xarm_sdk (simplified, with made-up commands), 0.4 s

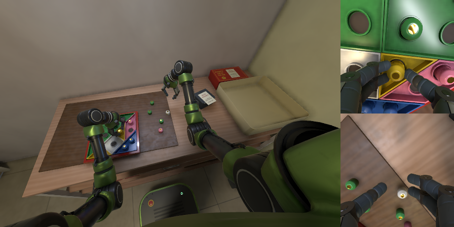R 681 -170 120, 0 0 -100, -58 -82 0, 33, tips 0 -25 145, 12 24 147, -12 25 147. L 533 190 54, 0 0 -100, 68 -73 0, 20, tips 0 19 145, 12 -18 147, -12 -19 147. Base. Camera 106 -18 714, 58 -15 -80, -25 -97 0
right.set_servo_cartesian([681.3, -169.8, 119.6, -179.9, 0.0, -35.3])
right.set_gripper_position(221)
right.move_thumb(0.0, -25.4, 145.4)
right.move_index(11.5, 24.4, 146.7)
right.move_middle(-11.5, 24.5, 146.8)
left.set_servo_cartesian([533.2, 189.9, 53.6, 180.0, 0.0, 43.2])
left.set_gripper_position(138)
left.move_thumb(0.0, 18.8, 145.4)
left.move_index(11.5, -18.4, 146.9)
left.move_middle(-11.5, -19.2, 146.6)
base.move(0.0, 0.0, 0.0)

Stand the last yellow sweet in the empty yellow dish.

right.set_servo_cartesian([681.5, -169.3, 120.0, -180.0, 0.1, -33.8])
right.set_gripper_position(224)
right.move_thumb(0.0, -25.6, 145.4)
right.move_index(11.5, 23.7, 146.6)
right.move_middle(-11.5, 24.3, 146.8)
left.set_servo_cartesian([533.2, 190.5, 53.5, 180.1, 0.1, 44.6])
left.set_gripper_position(198)
left.move_thumb(0.0, 24.1, 145.8)
left.move_index(11.5, -23.4, 147.3)
left.move_middle(-11.5, -24.0, 146.9)
